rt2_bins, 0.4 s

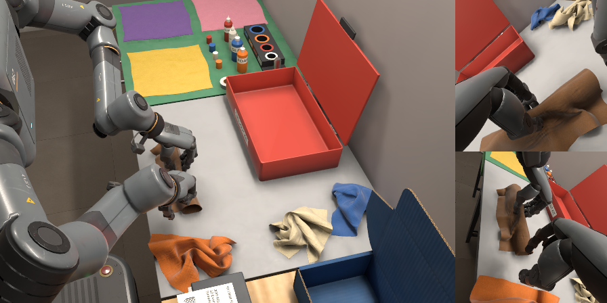R 380 -163 92, 1 0 -100, 60 80 1, 18, tips 17 23 123, 26 70 125, 6 44 75, -13 40 67. L 426 -11 54, -1 -1 -100, -100 5 1, 12, tips 17 -23 123, 24 -52 124, 6 -52 124, -13 -54 120. Base. Camera 300 -844 971, 20 67 -72, 96 -28 1

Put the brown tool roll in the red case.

0 128 128 128 128 128 128 206 128 128 128 128 128 128 128 128 128 128 128 128 144 150 143 128 128 128 255 128 122 127 128 133 127 128 132 127 128 128 128 128 128 128
